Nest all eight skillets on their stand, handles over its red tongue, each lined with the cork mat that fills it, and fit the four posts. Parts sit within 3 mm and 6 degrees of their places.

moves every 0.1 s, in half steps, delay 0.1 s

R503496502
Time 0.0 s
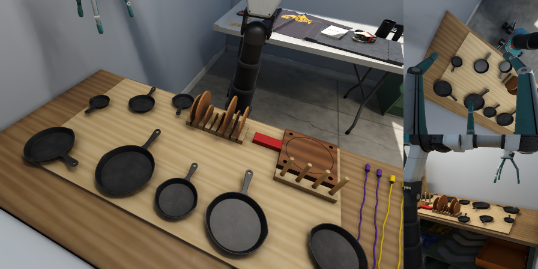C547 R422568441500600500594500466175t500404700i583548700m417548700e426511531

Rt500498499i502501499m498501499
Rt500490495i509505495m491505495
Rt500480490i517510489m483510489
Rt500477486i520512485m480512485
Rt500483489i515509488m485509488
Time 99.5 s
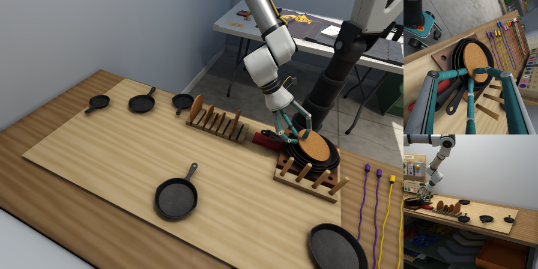C547 R589627370561574472498467406019t500484699i514508700m486508699e522505449

R483432511
R487438511
R492456507
hold
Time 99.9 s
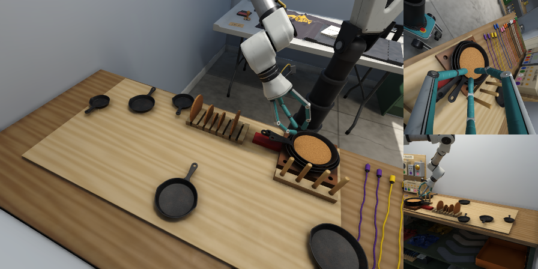C547 R586617372561574473498467406019t500484699i514508700m486508699e522500456

hold
hold
hold
hold
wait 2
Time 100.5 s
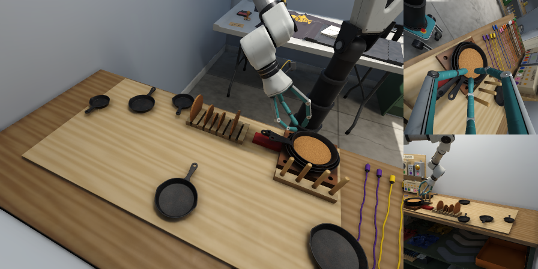C547 R585617372561574473498467406019t500484699i514508700m486508699e522500457

hold
R503498499
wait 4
R508498498502498505500t500494500i505503500m494503500
R515500494504496514500t500488500i510505500m490506500
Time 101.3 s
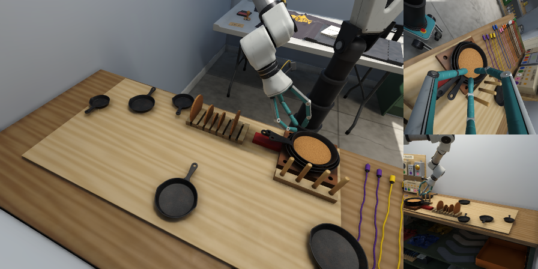C547 R585617372561575473498467406022t500482699i516509700m485509699e522500457

R526500489508494523500t500484500i513508500m486508500
R538502485512490532500t500484500i514508500m485509500e500498450
R550502480514488537500t500484500i515509500m485509500
R552502476513488542500t500484500i515509500m485509500
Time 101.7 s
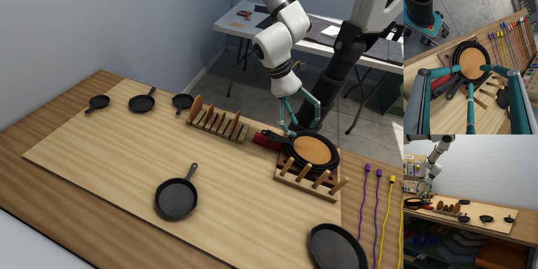C547 R590618370548586482510475404070t500458699i536521700m464521699e522499449

R553504475512488544500t500483500i515509500m485508500
R550504475511488545500t500483500i515508500m485508500
R550504475510488544500t500484500i515508500m485508500
R550504475510488544500t500484500i515508500m485509500
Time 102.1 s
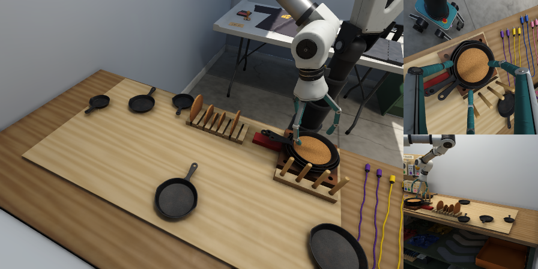C547 R596620367529595491520484403110t500438700i553530700m447530700e523509436

R549506477511488543500t500484500i515509500m486509500
R547506478512490541500t500484500i515509500m486509500
R539504483508492534500t500484500i514509500m486508500
R530502487505494528500t500488500i510506500m489506500
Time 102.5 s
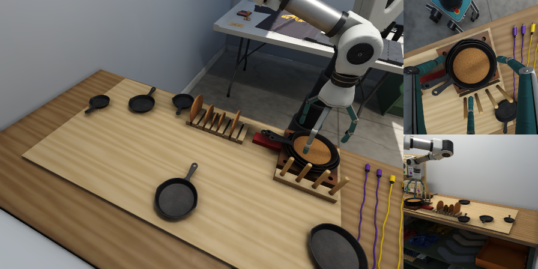C547 R603622363506600499529497404161t500413700i575544700m425543700e528523420

R519500495504496518500
hold
hold
hold
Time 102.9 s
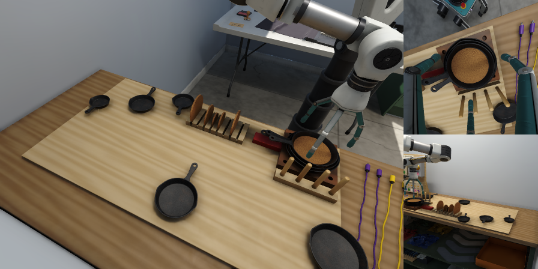C547 R604622363500600500530500405168t500409700i578545700m421545700e531528414

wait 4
R501496503
hold
hold
hold
R502510505500498500500
R503522506
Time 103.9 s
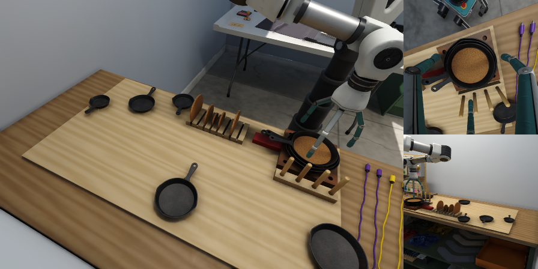C547 R604623363500600500531500405168t500409700i578545700m421545700e531528414

R503536506
R502544505
R502542505
R501534503
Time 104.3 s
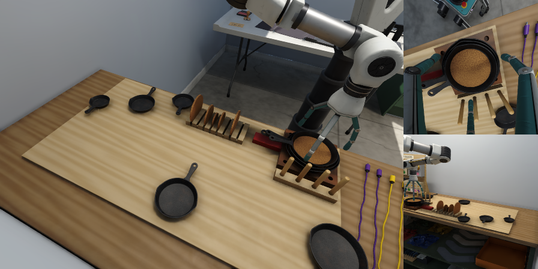C547 R604629363500600500531500405168t500409700i578545700m421545700e532531414

R503522504
hold
hold
hold
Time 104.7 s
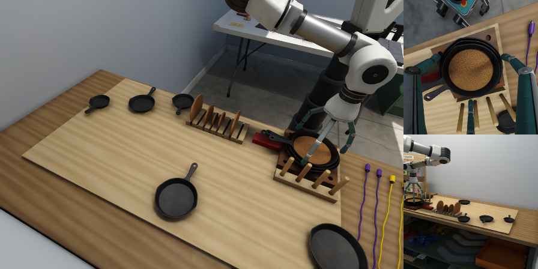C547 R604632363500600500531500405168t500409700i578545700m421545700e532532413

hold
Rt500505500i497498500m504498500
Rt500511500i492495500m509495500
Rt500511500i491495500m509495500
Rt500509499i492495499m509495499
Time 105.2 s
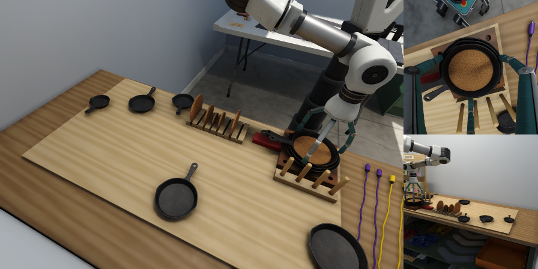C547 R604632363500600500531500405150t500420700i571541700m429541700e532532413

Rt500504500i502501500m499501500
Rt500503501i496498501m505497501
Rt500507502i488494503m511493503
R502496501t500509502i487492503m514491503
Ri488493502
Rm513493502
Ri488494502
Ri488495502
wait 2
R501498503499506502500
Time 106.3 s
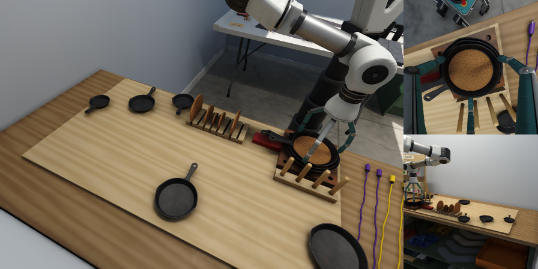C547 R604632363500600500531500405147t500422700i571540700m430540700e532532413

R502498501499512502500
R503498504500522500500
R503498502500530500500
R503498504500530500500
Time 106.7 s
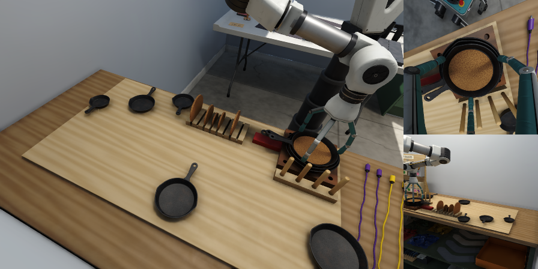C547 R604632363500600500522500402147t500422700i571540700m431541700e532532413

R503498504500526500500
hold
R503498504498510499500i487495502m512491502
hold
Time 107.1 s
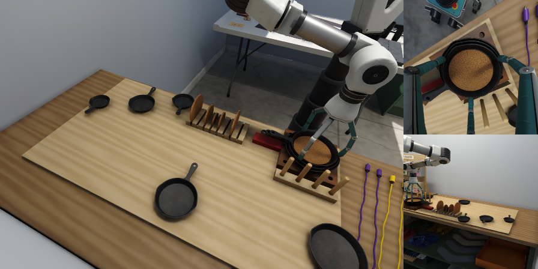C547 R604632363500600500511500401147t500422700i571540700m431541700e532532413

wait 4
Rt500504500i494498501m506496501
Rt500499500i500499500m501500500
R502496501i501500500m499500500
Rt500498500i501501500m499501500
Rt500498500i502502500m498501500
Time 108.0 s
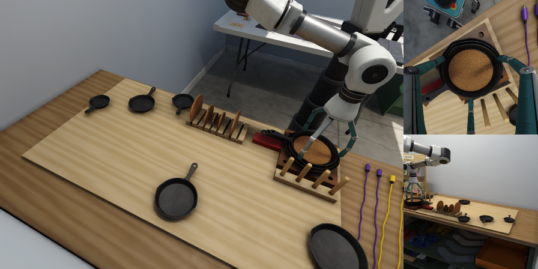C547 R604632363500600500510500400153t500419700i573542700m428542699e532532414

Rt500497500i502502500m498501500
Rt500491500i507504500m493504500
Rt500491500i505503500m495503500
Ri502501500
R503498504
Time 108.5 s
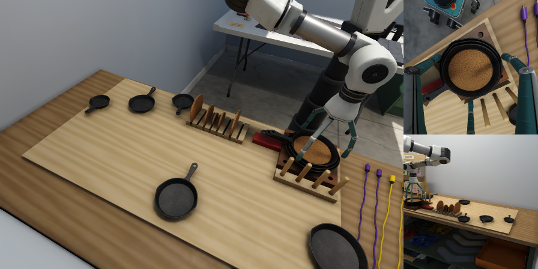C547 R604631363500600500510500400168t500409700i578545700m422545699e532532414

R503496504
R503494504
R501488503m499500500
R501480503
R501466503
R503452504
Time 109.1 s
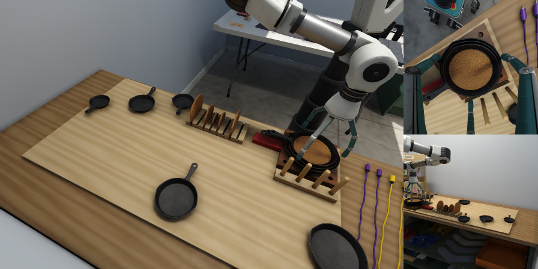C547 R604629363500600499510499400168t500409700i578545700m421546699e532531414

R503440504
R502436501
R503442502
R503458504
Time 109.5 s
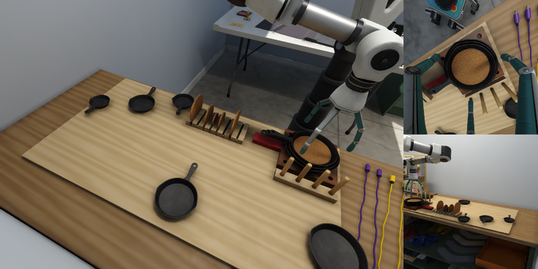C547 R604621364500600499510499400168t500409700i578545700m421546699e531528415

R503472502
R501486503
hold
hold
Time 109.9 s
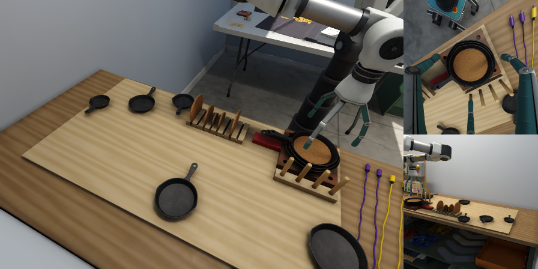C547 R604617364500600499510499400168t500409700i578545700m421546699e530527415

hold
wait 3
R502484492t500505500i496498500m504498500
R499470477500496500500t500505501i494497502m507496502
R498464451500482500500t500501500i499500500m501499500
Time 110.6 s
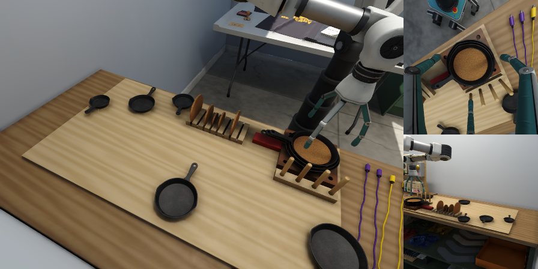C547 R604615362500600500510500401160t500414700i574543700m425543700e530526415

R492470427502468501500t500501500i499499500m502499500e515502469
R491480408502458501500t500506501i493496501m507496501e521506459
R490488398500454500500t500501500i501500500m501500500
R489494396499452502500i503501499m498502499
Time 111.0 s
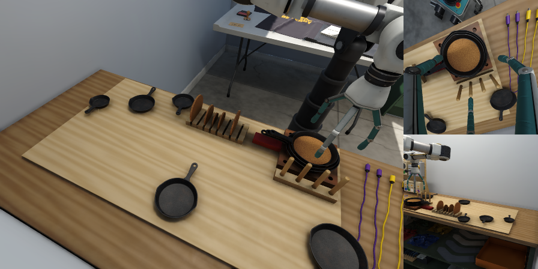C547 R602611349500600501530500404151t500417701i571541701m430541701e534528408

R490498394499450502500t500497499
R490502394499450502500i501501499
R490504394500450500500m499500500
R490504394498450499500
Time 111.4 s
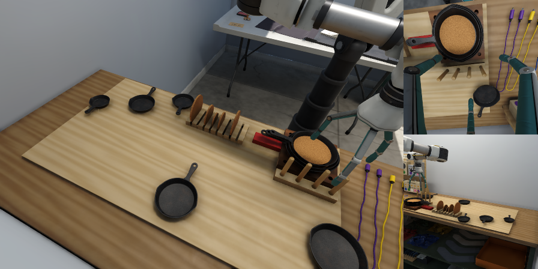C547 R600612331500600501555501416159t500414700i575543700m426543699e540531399

R489506396497450501500
R487508395497450501500
R489512396499450502500
R489516396499450502500
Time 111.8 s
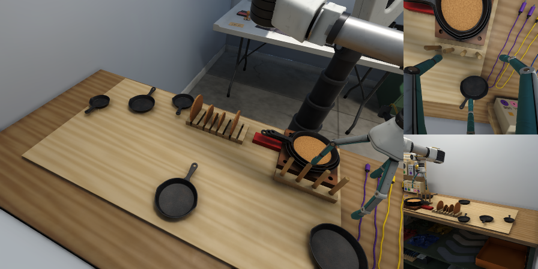C547 R598614311500600501578501437159t500414700i575543700m425543699e548535390

R491520397499450502500e565508440
R489528400497450501500
R490536403497450501500
R491556413497458501500
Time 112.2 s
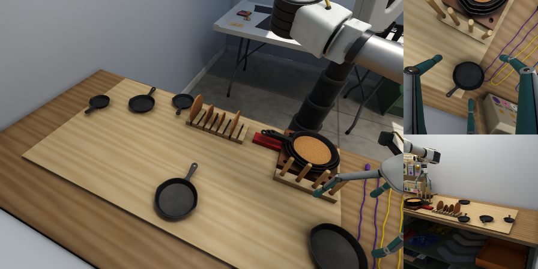C547 R596619295500600501592500461159t500414700i575543700m425543699e559536380

R492570424497466501500
R494574449
R497566473
R500544491497496501500
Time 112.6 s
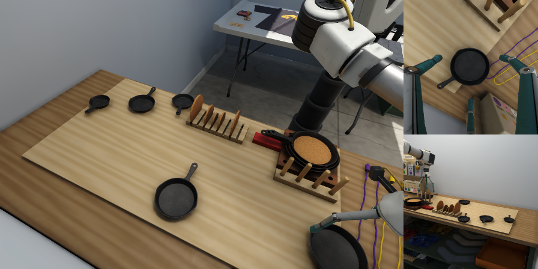C547 R595631286500600501596501472159t500414700i575543700m425543699e571541374

hold
hold
hold
hold
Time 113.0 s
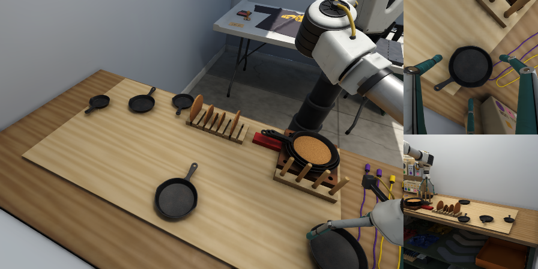C547 R595633286500600500596500473159t500414700i575543700m425543699e572542374

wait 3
R500508504
R499520506500498500500
R501534507
R502542505
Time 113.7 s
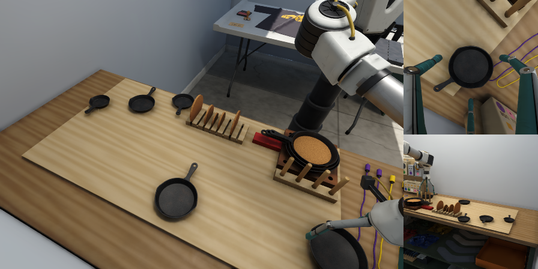C547 R594635286500600500596500473159t500414700i575543700m425543699e572543374

R503540504
R503534504
R501520503
hold
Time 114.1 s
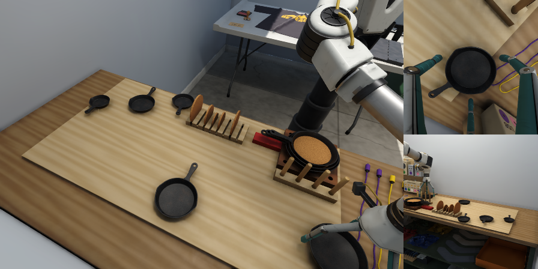C547 R594642286500600500596500473159t500414700i575543700m425543699e575546374

hold
hold
hold
Rt500505500i495497500m505497500
Rt500511500i491494500m510494500
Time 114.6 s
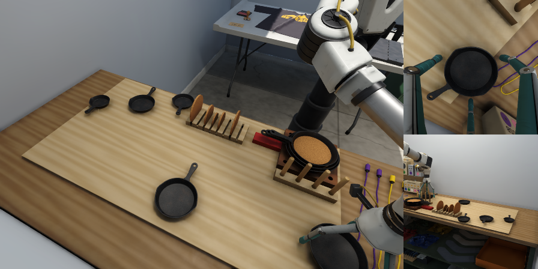C547 R594643286500600500596500473152t500418700i571541700m429541700e575546374

Rt500511500i490494500m510494500
Rt500511500i490494500m510494500
Rt500503501i495497501m505497501
Rt500507501i489494502m511494502
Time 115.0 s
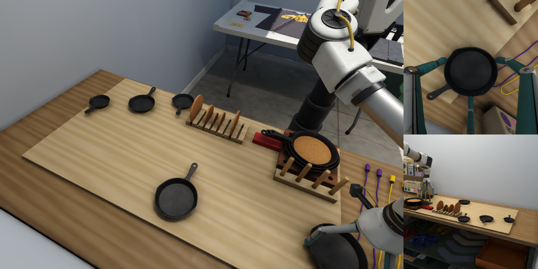C547 R594643286500600500596500473132t500428700i564536700m437536700e575547374

Rt500514501i480489502m520489502
Rt500517500i477487501m522488501
R503486504t500516501
R503468504500502500500t500515501m522488501
R503440504500510500500
R502406505500524500500e473462503
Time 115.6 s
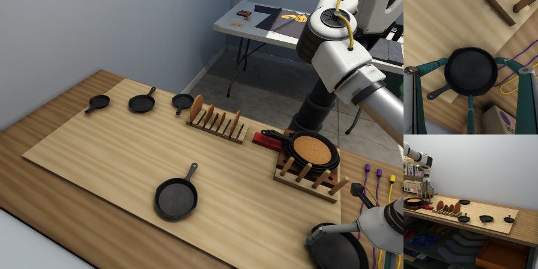C547 R594640286500600500596500472131t500429700i563536700m438536700e573545374

R502382517499536502500e458456509
R504370534499544502500e445452517
R505374557500548500500e431454530
R506388579500550500500
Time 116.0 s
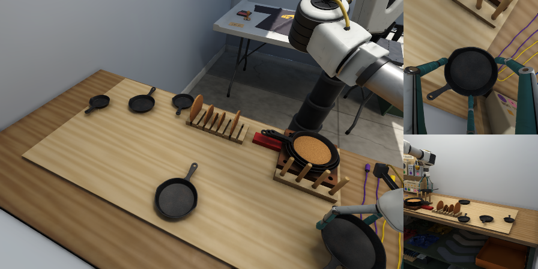C547 R595619291499600500586500449131t500429700i563536700m438536700e564538377

R506408600500552500500
R507430618500552500500
R508452630502552501500
R509470636503550499500
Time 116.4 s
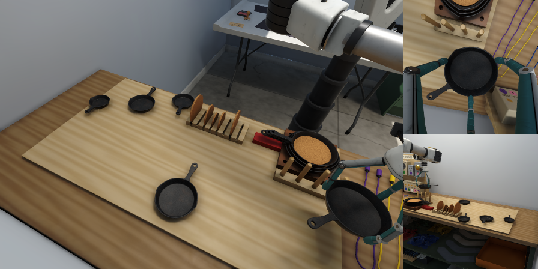C547 R596609307499600499570500429131t500429700i563536700m438536700e550533388

R510484638503550499500
R510494638501552498500
R509498640500552500500
R509502640502552501500
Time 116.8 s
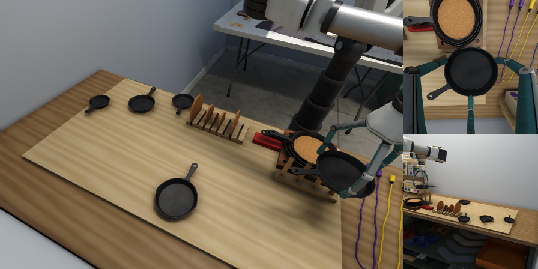C547 R597608329500600499547500412131t500429700i563536700m438536700e539530400

R510504638502550501500
R511508637503550499500
R509514619501546498500
R507518595501538498500
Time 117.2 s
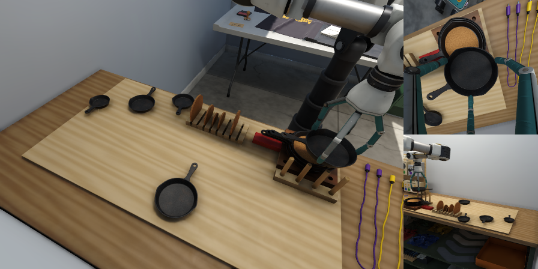C547 R598611352500600500518500402131t500429700i563536700m438536700e532526412

R506516563500526500500
R504510534502514501500i477488501
hold
hold
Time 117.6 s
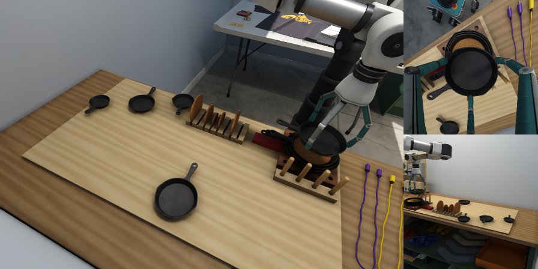C547 R599613358500600500509500400131t500429700i563536700m438536700e530525416

hold
hold
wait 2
R509508509
R515524518
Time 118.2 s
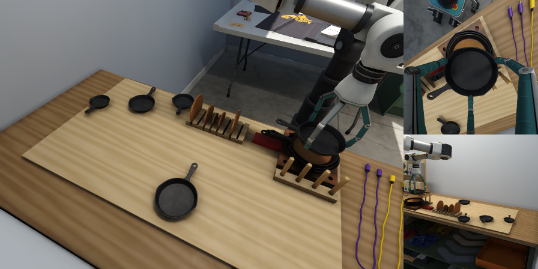C547 R599614358500600500509500400131t500429700i563536700m437536700e530525416

R524542527500498500500
R528552532i477490501m523489501
R526556528e506516494
R521558523
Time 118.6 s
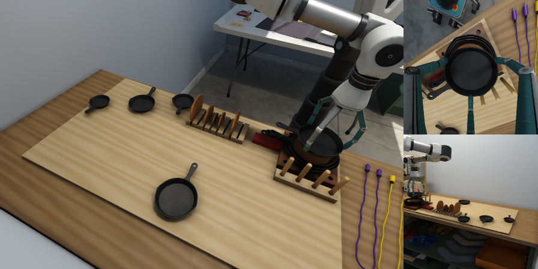C547 R603623362500600501510501401131t500429700i563536700m437536700e531529414

R515548515498500499500
R509536509
R503520506
hold
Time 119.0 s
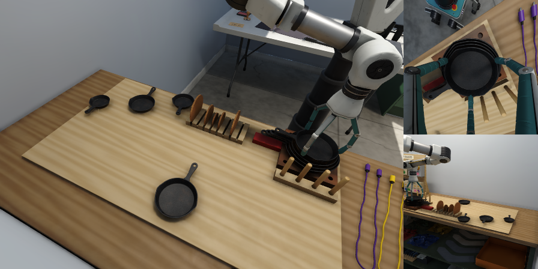C547 R604629364500600500510500401131t500429700i563536700m437536700e532531414

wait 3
R502496501t500507501i489495501m511494501
Rt500501500i500500501m500500501
R502492501t500499500i501500500m499500500
R503488504t500498500i501500500m499501500
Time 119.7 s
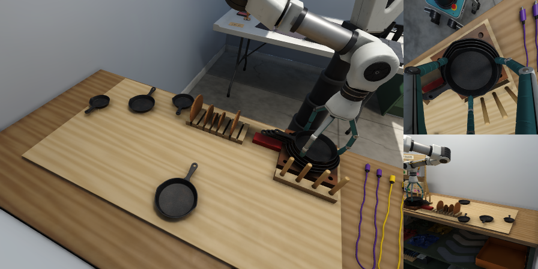C547 R604630363500600500510500401134t500429700i564537700m436537700e532531414

R503482504t500498500i500501500
R503474504t500497500i501501500m499501500
R501460503t500491500i507504500m493504500
R501446503t500490500
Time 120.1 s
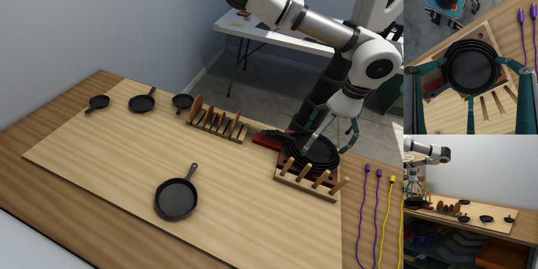C547 R604626363500600500510500401142t500423700i567539700m432539700e531530414

R501438503
R503438504
R501450503
R501466503
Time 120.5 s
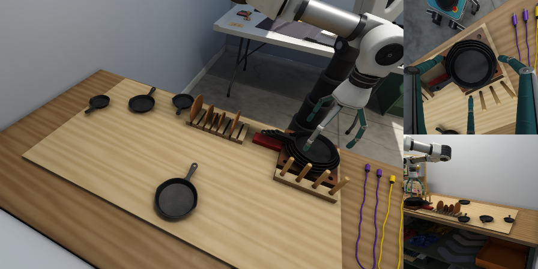C547 R604617364500600500510500401153t500416700i572541700m428542700e530526415

R502480501
hold
hold
hold
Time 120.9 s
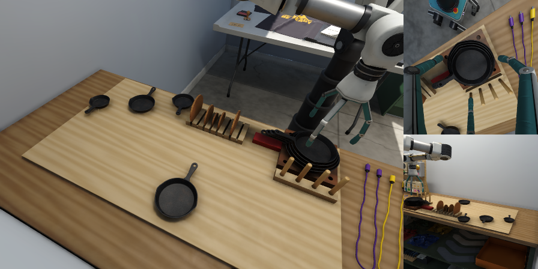C547 R604615363500600500510500401153t500416700i572541700m428542700e530526415

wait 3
R484496512t500505500i497498500m503498500
R463496521t500510500i492495500m508495500
R430496535t500511500i491495500m509495500
R406496546t500511500i491495500m509495500
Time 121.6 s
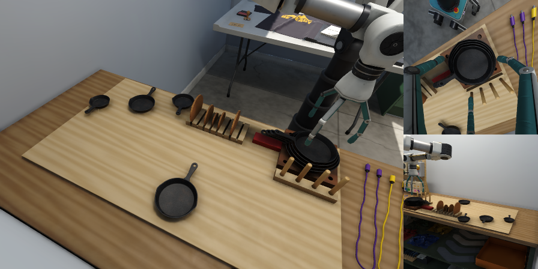C547 R601615365500600500510500401139t500424700i566538700m434538700e528522420

R388494554t500511500i491495500m509495500
R378494558t500511500i491495500m509495500
R375494561t500511500i491495500m509495500e481402617
R373492560t500511500i491495500m509495500
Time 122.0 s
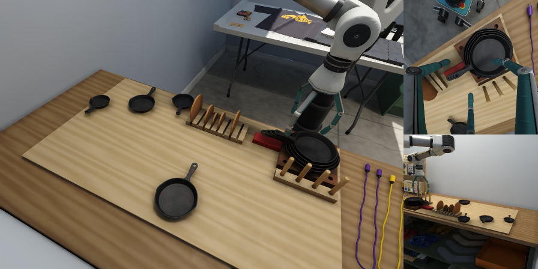C547 R582614373500600500510500401112t500439700i554531700m445532700e523507437

R373492560t500511500i490495500m509494500
R373494560t500511500i490494500m509494500
R372494562t500512500i490494500m510494500
R373494560t500512500i490494500m510494500
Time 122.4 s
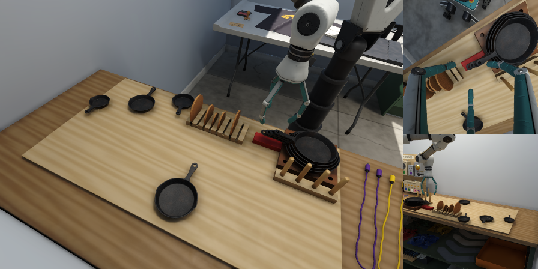C547 R562614383501600500510500401083t500454700i542524700m457524700e523493454

R373494560t500512500i490494500m511494500
R371492559t500513500i489494500m511494500e521450564
R371494559t500513500i489494500m511494500e521460557
R373494560t500506499i489494499m511494499e518470549
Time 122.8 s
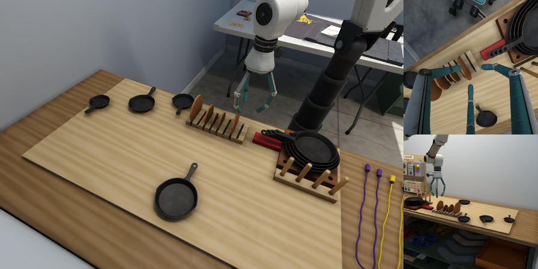C547 R541613392500600500510500401051t500471700i529517700m471517700e527483466

R373494560t500504499i495497499m506497499e516476541
R373492560m501499500e513484535
R374492558t500506499i495497498m505497498e508494527
R380494555t500500501i499499500m502499500
